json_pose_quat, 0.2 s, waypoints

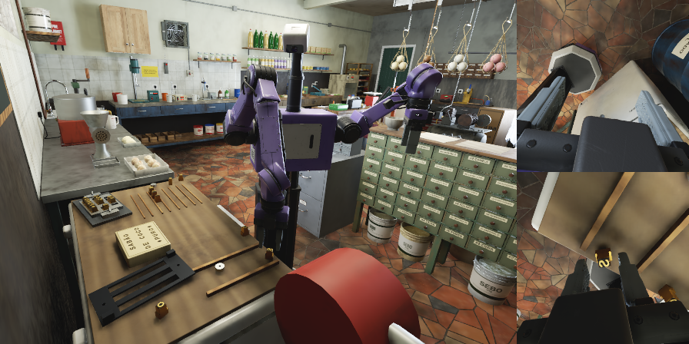R 497 -187 70, 0 -1 -100, -38 -93 1, 40. L 400 290 338, 1 0 -100, 87 -50 1, 94. Base. Camera 1166 -363 562, -92 18 -36, 18 98 3
{"right": {"position": [0.497, -0.187, 0.070], "rotation": [0.003, 0.981, -0.192, 0.000], "gripper": 0.040}, "left": {"position": [0.400, 0.290, 0.338], "rotation": [0.003, 0.866, 0.501, 0.002], "gripper": 0.094}, "base": [0.000, 0.000, 0.000]}

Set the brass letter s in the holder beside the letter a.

{"right": {"position": [0.495, -0.186, 0.058], "rotation": [0.003, 0.982, -0.188, 0.000], "gripper": 0.031}}
